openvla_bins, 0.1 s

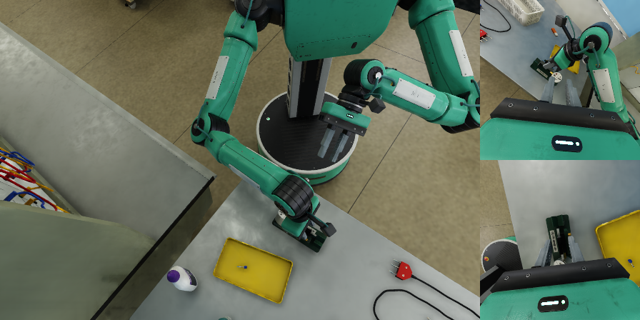R 188 194 813, 33 55 77, -56 77 -31, 33. L 223 -13 732, -35 91 21, -93 -32 -15, 22. Camera 904, -11 -44 -89

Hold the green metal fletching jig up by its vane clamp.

128 128 128 128 128 128 1 128 128 128 128 128 128 52
